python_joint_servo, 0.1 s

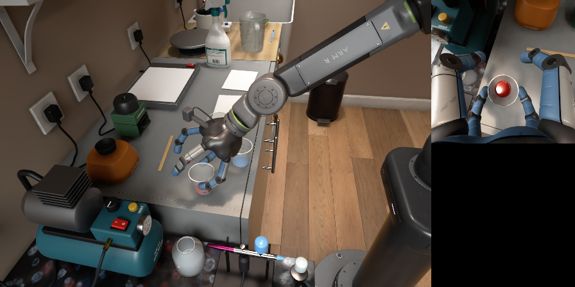R joints -35 21 -23 106 -146 -12 -74, 633 170 86, 67 18 -72, -30 -82 -49, 87, tips 0 -50 147, 49 0 147, -1 53 147, -52 1 147. Camera 434 614 567, 22 -72 -66, -97 -23 -7
arm.servo_j([-0.615, 0.363, -0.400, 1.853, -2.545, -0.214, -1.299])
arm.gripper.move(0.087)
arm.move_thumb(0.000, -0.050, 0.147)
arm.move_index(0.049, 0.000, 0.147)
arm.move_middle(-0.001, 0.053, 0.147)
arm.move_ring(-0.052, 0.001, 0.147)

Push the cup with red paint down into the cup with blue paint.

arm.servo_j([-0.785, 0.331, -0.604, 1.844, -2.559, -0.287, -1.246])
arm.gripper.move(0.084)
arm.move_index(0.050, 0.000, 0.147)
arm.move_middle(-0.001, 0.050, 0.147)
arm.move_ring(-0.050, 0.002, 0.147)
